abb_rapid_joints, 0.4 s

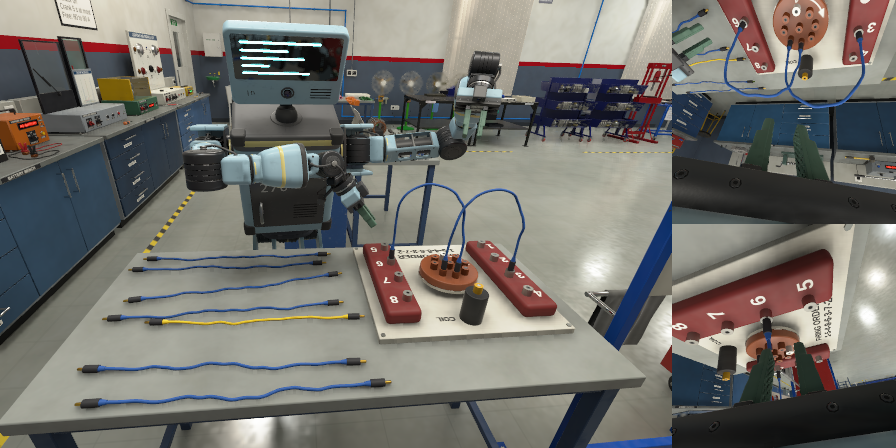R joints 120 -1 -90 101 79 -54 30, 373 216 187, 12 61 -79, -98 20 0, 24. L joints 125 82 -47 98 108 -105 -4, 400 469 439, 54 -32 -78, 51 86 -1, 24. Torso joints 440. Base. Camera 1221 -75 604, -88 19 -44, 20 98 3
T_ROB_R: MoveAbsJ [120.0,-0.9,-90.2,101.3,79.2,-53.9,29.6], vmax, fine, tool0;
T_ROB_R: g_MoveTo 24.4;
T_ROB_L: MoveAbsJ [125.0,81.9,-47.0,97.7,108.5,-105.4,-3.9], vmax, fine, tool0;
T_ROB_L: g_MoveTo 24.2;
Set_torso [439.6];
Set_base [0.0,0.0,0.0];

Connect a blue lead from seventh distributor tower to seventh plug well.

T_ROB_R: MoveAbsJ [120.6,7.3,-89.8,106.1,90.5,-62.3,22.4], vmax, fine, tool0;
T_ROB_R: g_MoveTo 27.4;
T_ROB_L: MoveAbsJ [123.0,75.1,-48.3,105.6,108.5,-106.7,0.8], vmax, fine, tool0;
T_ROB_L: g_MoveTo 25.8;
Set_base [0.2,0.2,0.0];
